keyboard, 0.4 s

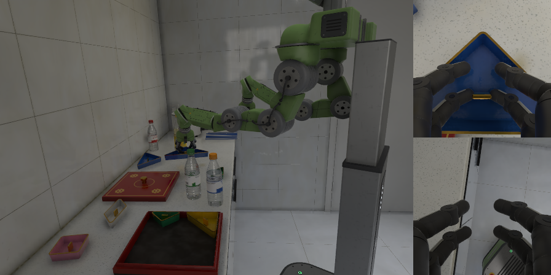R 210 322 1492, -2 91 42, 100 0 3, 27, tips 18 -22 146, 18 22 146, -18 22 146, -18 -22 146. L -136 424 1357, -6 86 50, 99 0 11, 27, tips 18 22 146, 18 -22 147, -18 -17 146, -18 17 146. Base. Camera 538, -1 26 97, 100 6 0

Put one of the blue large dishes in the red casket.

L> a41 r19 s83 e10
